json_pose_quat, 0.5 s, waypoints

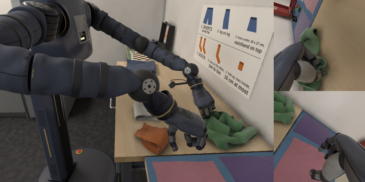R 556 -418 281, 14 1 -99, 99 8 14, 32, tips 15 14 124, 15 79 125, 6 43 74, -10 40 66, -22 39 60. L 694 -76 159, 41 5 -91, -13 99 0, 0, tips 14 -37 125, 16 -53 126, 6 -43 71, -10 -41 63, -21 -40 57. Base. Camera 451 -801 624, -9 89 -45, 99 12 4
{"right": {"position": [0.556, -0.418, 0.281], "rotation": [0.047, 0.675, 0.735, 0.050], "gripper": 0.032, "thumb": [0.015, 0.014, 0.124], "index": [0.015, 0.079, 0.125], "middle": [0.006, 0.043, 0.074], "ring": [-0.010, 0.040, 0.066], "little": [-0.022, 0.039, 0.060]}, "left": {"position": [0.694, -0.076, 0.159], "rotation": [0.209, -0.065, 0.976, 0.012], "gripper": 0.000, "thumb": [0.014, -0.037, 0.125], "index": [0.016, -0.053, 0.126], "middle": [0.006, -0.043, 0.071], "ring": [-0.010, -0.041, 0.063], "little": [-0.021, -0.040, 0.057]}, "base": [0.000, 0.000, 0.000]}

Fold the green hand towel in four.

{"right": {"position": [0.560, -0.400, 0.280], "rotation": [0.044, 0.643, 0.763, 0.052], "ring": [-0.010, 0.040, 0.065], "little": [-0.021, 0.039, 0.059]}, "left": {"position": [0.685, -0.062, 0.175], "rotation": [0.191, -0.069, 0.979, -0.008], "thumb": [0.019, -0.070, 0.109], "index": [0.023, -0.020, 0.108], "middle": [0.006, -0.043, 0.065], "ring": [-0.010, -0.041, 0.058], "little": [-0.021, -0.040, 0.054]}}
